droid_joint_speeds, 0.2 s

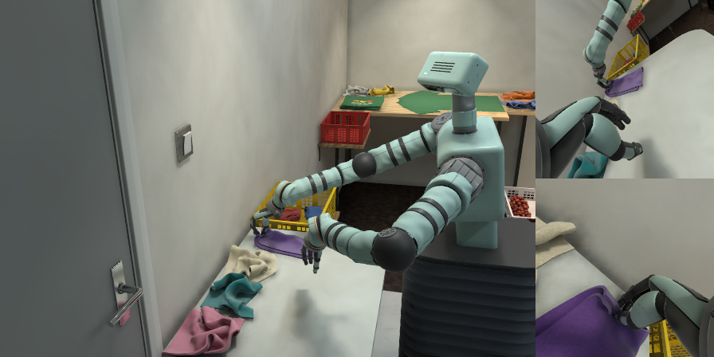R joints 70 11 -51 34 40 -58 70, 695 -84 133, 5 0 -100, 99 -13 5, 4, tips 11 35 103, 18 50 105, 4 54 104. L joints 43 76 -54 118 89 -43 5, 436 215 212, 3 -5 -100, -57 82 -6, 34, tips 13 -16 105, 18 -62 105, 3 -62 105. Torso joints 241. Base. Camera 147 1504 997, 29 -89 -36, -96 -29 -3

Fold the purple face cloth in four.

[0.10, -0.09, 0.01, -0.28, 0.03, 0.15, -0.14, 0.71, 0.001, -0.036, 0.002, 0.002, 0.025, 0.001, 0.000, 0.007, 0.006, 0.00, 0.00, 0.00, 0.00, 0.00, 0.00, 0.00, 0.58, 0.000, 0.000, 0.000, 0.000, 0.000, 0.000, 0.000, 0.000, 0.000, 0.000, 0.000, 0.000, 0.00]
